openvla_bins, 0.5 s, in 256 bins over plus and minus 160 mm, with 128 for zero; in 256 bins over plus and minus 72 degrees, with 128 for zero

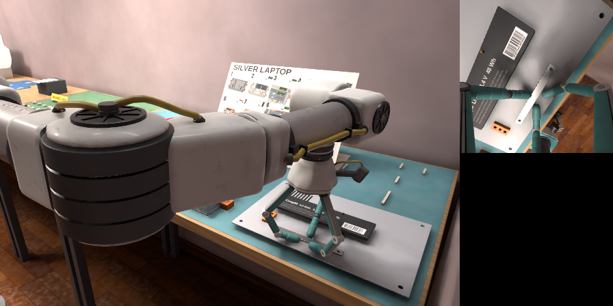R 146 190 643, 1 92 39, -58 32 -74, 23, tips 0 -17 167, 15 9 167, -15 9 167. Base. Camera 418, -1 -92 -39

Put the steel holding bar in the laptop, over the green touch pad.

128 128 128 128 128 128 22 128 127 128 124 126 128 128 128 129 128 128 128
